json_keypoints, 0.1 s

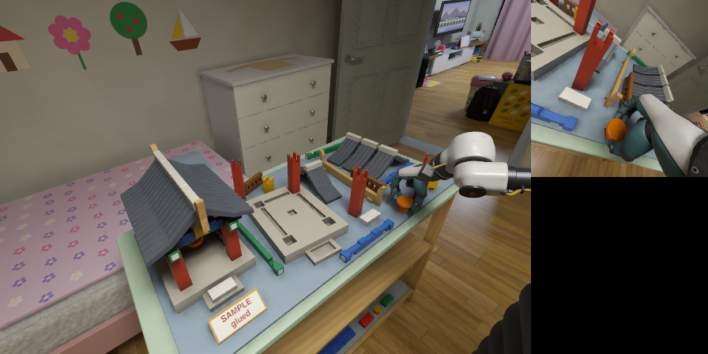R 326 -421 58, -1 0 -100, 86 -51 -1, 37, tips 15 20 124, 24 72 125, 6 74 125, -10 41 62, -21 40 56. Base. Camera 292 262 545, 51 -66 -55, -82 -57 -7
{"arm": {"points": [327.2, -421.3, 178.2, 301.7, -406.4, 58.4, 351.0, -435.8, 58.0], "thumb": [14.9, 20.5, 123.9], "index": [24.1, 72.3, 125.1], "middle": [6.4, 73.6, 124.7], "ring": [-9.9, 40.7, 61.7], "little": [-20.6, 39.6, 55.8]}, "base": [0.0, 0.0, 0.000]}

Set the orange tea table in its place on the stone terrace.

{"arm": {"points": [326.7, -421.3, 192.0, 307.5, -410.1, 72.1, 344.2, -432.0, 71.9], "thumb": [16.9, 40.8, 119.1], "index": [22.8, 61.5, 122.9], "middle": [6.3, 63.8, 122.5], "ring": [-10.1, 40.7, 59.9], "little": [-20.4, 39.6, 54.5]}, "base": [0.0, -0.1, 0.001]}
